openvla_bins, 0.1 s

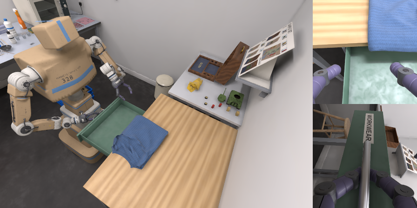R -470 87 1286, 89 -24 38, 13 -67 -73, 0, tips 0 -6 147, 0 5 146. L -215 -63 1165, 55 77 33, -51 62 -60, 70, tips 0 44 146, 0 -43 147. Base. Camera 1795, 10 -65 -75

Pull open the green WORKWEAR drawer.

124 126 129 129 125 125 0 128 128 128 128 128 128 128 128 128 128 128 128 142 128 128 128 128 128 128 128 128 128
